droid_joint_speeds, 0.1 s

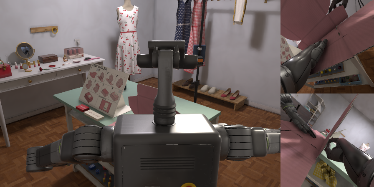R joints 63 65 -83 106 -23 15 88, 484 -153 824, 30 50 -81, 43 69 58, 0, tips 33 78 95, 30 109 121, 5 40 64, -10 38 59, -22 37 54. L joints 47 49 -80 123 -5 -45 66, 428 71 750, 33 -21 -92, -77 50 -39, 29, tips 56 -104 74, 27 -143 97, 4 -153 102, -18 -145 98, -40 -123 85. Torso joints 228. Base. Camera -577 80 1516, 93 -2 -37, -2 -100 0

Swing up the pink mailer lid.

[-0.80, 0.15, 0.69, -0.29, 0.48, 0.58, -0.77, 1.00, 0.000, 0.000, 0.000, 0.000, 0.000, 0.000, 0.000, 0.000, 0.000, 0.000, 0.000, 0.000, 0.000, 0.000, 0.000, 0.00, 0.00, 0.00, 0.00, 0.00, 0.00, 0.00, 0.85, 0.000, 0.000, 0.000, 0.000, 0.000, 0.000, 0.000, 0.000, 0.000, 0.000, 0.000, 0.000, 0.000, 0.000, 0.000, 0.000, 0.000, 0.000, 0.00]
